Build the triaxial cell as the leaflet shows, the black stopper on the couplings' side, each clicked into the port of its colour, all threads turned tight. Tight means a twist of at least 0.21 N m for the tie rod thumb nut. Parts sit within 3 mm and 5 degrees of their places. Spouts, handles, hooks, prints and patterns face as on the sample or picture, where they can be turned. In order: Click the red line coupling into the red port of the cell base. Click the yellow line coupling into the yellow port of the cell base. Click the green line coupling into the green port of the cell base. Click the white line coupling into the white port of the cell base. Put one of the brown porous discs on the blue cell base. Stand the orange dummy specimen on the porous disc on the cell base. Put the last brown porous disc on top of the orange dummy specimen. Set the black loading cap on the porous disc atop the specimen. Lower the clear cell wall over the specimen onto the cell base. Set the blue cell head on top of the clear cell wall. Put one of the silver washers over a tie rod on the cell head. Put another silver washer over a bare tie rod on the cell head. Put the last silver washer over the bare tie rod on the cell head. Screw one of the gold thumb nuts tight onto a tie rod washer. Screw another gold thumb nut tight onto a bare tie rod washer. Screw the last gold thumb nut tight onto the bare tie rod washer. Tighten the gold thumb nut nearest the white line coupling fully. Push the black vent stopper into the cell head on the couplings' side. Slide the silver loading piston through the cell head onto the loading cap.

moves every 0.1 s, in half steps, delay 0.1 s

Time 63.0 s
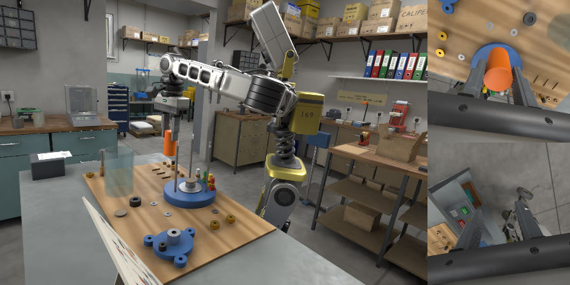C515 R498541623500600500588500548047e563507647 L468546437500600500428500569037e526507398

L524460537500508500500
L521482532
L522494534502506499500
L524498537500508500500e496486505
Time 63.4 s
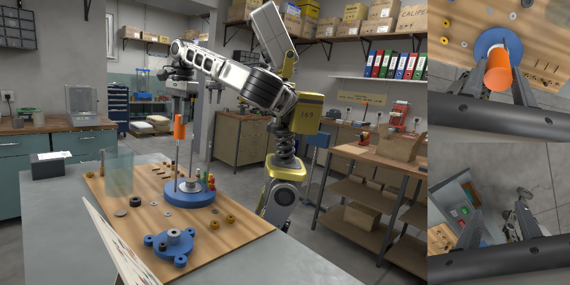C515 R498541623500600500588500548047e563507647 L473539445500600500431500572037e525505399

L521502532500506500500
L515508526500504500500
L512530521
L514556520502504499500
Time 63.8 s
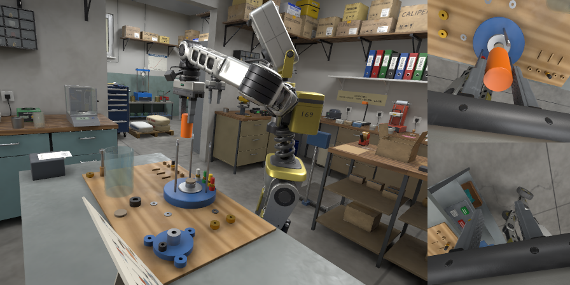C515 R498541623500600500588500548047e563507647 L477540451499600500434500575037e524504399

L515580522502504499500
L516596523500504500500
L516602523500504500500
L515602522500504500500
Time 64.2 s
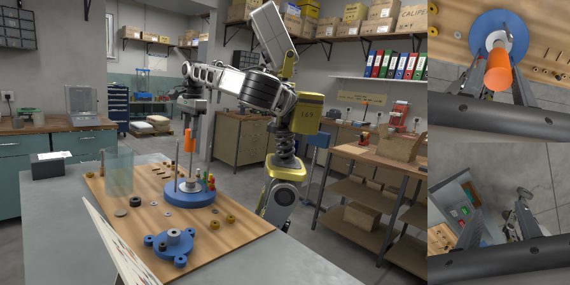C515 R498541623500600500588500548047e563507647 L481558456500600500436500577037e524508399

L509590516
L505574509500502500500e490508503
L502552503e494504501
L501532502e495502503
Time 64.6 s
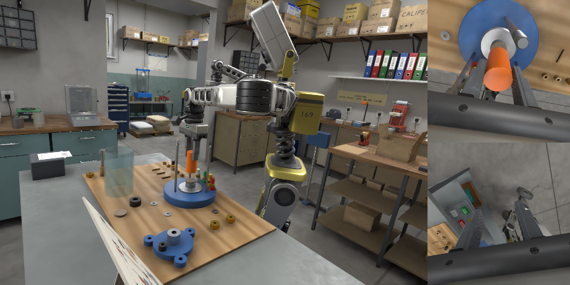C515 R498541623500600500588500548047e563507647 L482577459500600500438500578037e521511399

L502514499
hold
L500498500
hold
